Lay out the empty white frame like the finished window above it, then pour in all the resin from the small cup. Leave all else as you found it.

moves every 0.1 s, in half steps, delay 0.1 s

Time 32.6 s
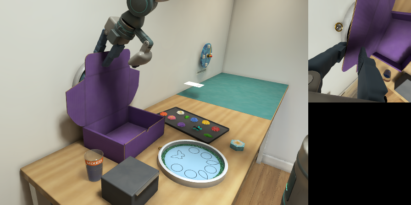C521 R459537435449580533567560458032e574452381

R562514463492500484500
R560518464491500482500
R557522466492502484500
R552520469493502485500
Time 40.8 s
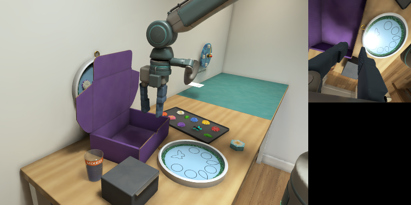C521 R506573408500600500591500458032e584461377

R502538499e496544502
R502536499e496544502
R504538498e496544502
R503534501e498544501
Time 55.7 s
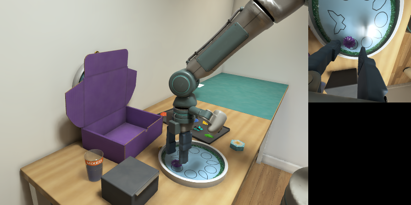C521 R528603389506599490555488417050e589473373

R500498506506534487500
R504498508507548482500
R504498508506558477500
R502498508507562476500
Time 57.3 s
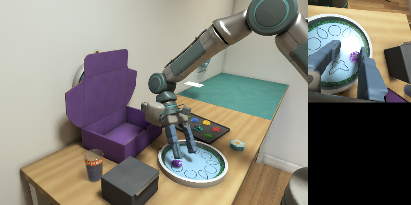C521 R526602393523579443412493454050e575490393

R493498504476562493500
R492498506474562496500
R490498507475562499500
R490498507476562503500
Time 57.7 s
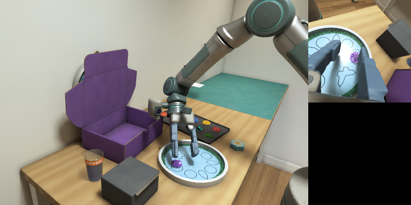C521 R524602394497566425400495499050e579491402

R490498508477562506500
R489498509477562507500
R489498510478560509500
R490498511479560511500
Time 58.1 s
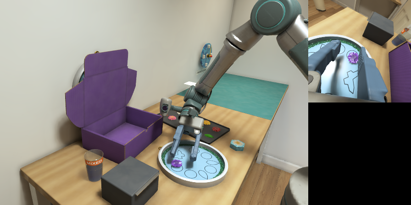C521 R522602396460552424410496544050e586490408

R491498512481556512500
R493498510485546511500
R493498507490532508500
R496498505495518503500
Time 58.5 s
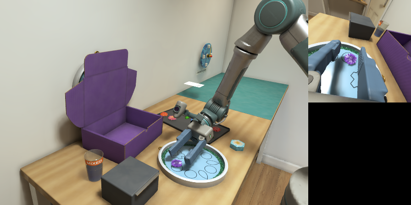C521 R520602398429537440435498576050e590490411

R499498502497510500500
R500498500499506502500
hold
hold
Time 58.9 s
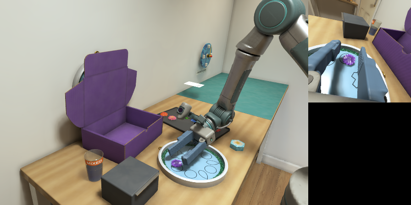C521 R519602399423534447443500582050e590490411

R501496498500500500500
hold
hold
hold
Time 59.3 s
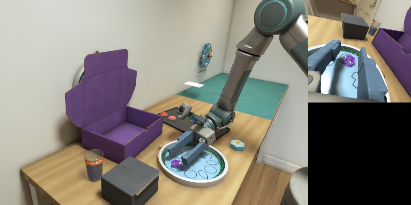C521 R519602399422534447443500582050e590490411

hold
hold
R499498497
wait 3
R499504494498500506500
R497510493497498512500
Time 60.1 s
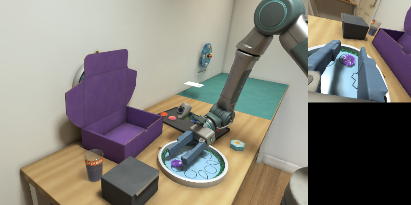C521 R519602399422534447443500582050e590490411

R497516493496498514500
R501518496498500511500
R500518496
R502512497499500502500
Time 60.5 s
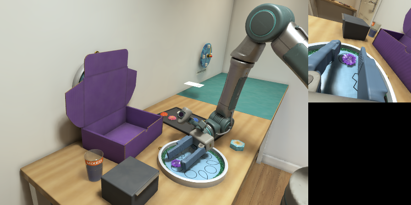C521 R518606398420527446443497582050e586497416

R501506498
hold
hold
hold
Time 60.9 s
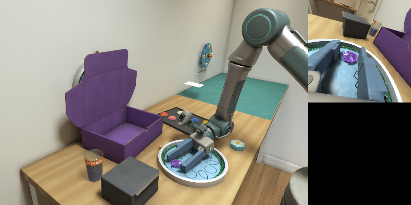C521 R518608398420526446443497582050e585499417

R501500498
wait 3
R501500498
hold
hold
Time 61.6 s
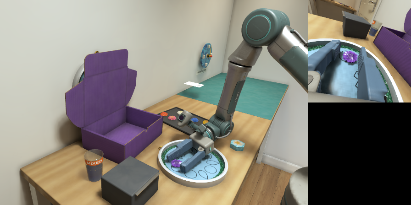C521 R518608398420526446443497582050e585499417

hold
R501500498
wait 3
R501498498502500501482
hold
hold
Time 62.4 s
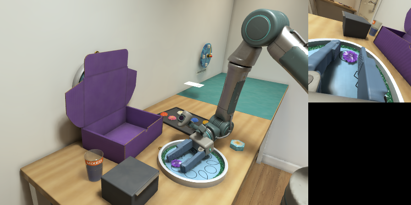C521 R518608398420525446443497582049e585500417

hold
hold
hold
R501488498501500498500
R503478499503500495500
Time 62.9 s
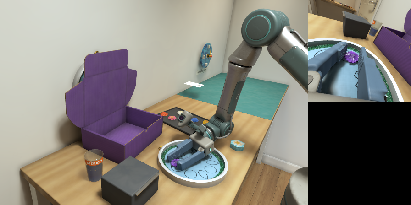C521 R518608398420526446443497582034e585500417

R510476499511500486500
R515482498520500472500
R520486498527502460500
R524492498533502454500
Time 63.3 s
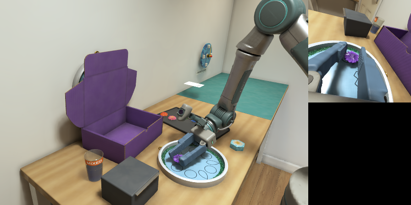C521 R520604398425542449443497582034e589490410

R528496500533502452497
R527500501533502452500
R528502503535502452500
R529502502535502452500
